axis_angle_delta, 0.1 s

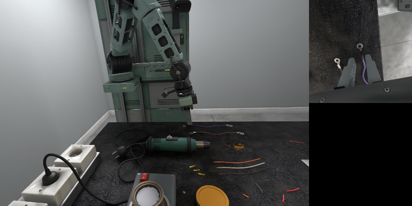R 479 253 912, -1 15 -99, -100 -1 0, 22. Camera 1116 215 1238, -92 -16 -35, -14 99 -8

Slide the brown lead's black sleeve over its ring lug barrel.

position: 2.7 1.9 1.1; rotation: -1.00 0.01 -0.09 5.2
